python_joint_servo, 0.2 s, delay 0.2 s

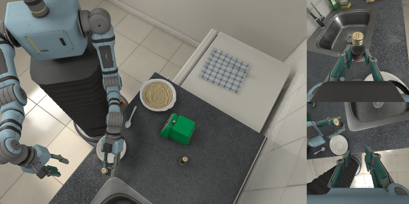R joints 78 -14 38 14 -104 163, 572 -21 245, 11 31 -94, 58 -79 -19, 40. L joints 27 -1 90 16 -64 -36, 603 148 120, 78 -26 -57, -47 -85 -24, 32. Torso joints 450. Camera 757 306 1106, -41 8 -91, 18 98 1
right.servo_j([1.354, -0.241, 0.657, 0.236, -1.823, 2.849])
right.gripper.move(0.040)
left.servo_j([0.470, -0.013, 1.563, 0.281, -1.115, -0.625])
left.gripper.move(0.032)
torso.move(0.450)

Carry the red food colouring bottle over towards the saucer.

right.servo_j([1.352, -0.250, 0.669, 0.259, -1.815, 2.847])
left.servo_j([0.565, -0.108, 1.520, 0.365, -1.309, -0.887])
left.gripper.move(0.000)
